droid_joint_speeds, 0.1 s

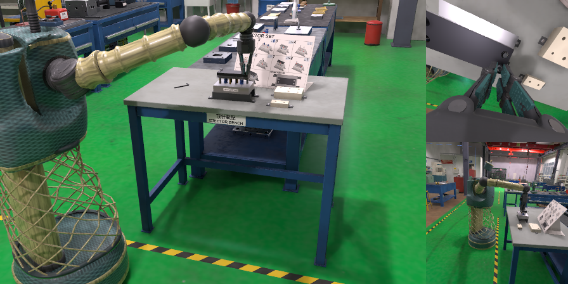R joints 120 45 56 75 112 87 -11, 860 -428 157, -5 -3 -100, 55 -84 0, 11. Torso joints 552. Base. Camera -621 -1765 706, 62 66 -42, 72 -69 -3

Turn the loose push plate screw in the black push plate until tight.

[0.02, -0.03, -0.08, -0.02, 0.19, -0.05, 1.90, 1.00, 0.011, 0.000, 0.000, 0.00]
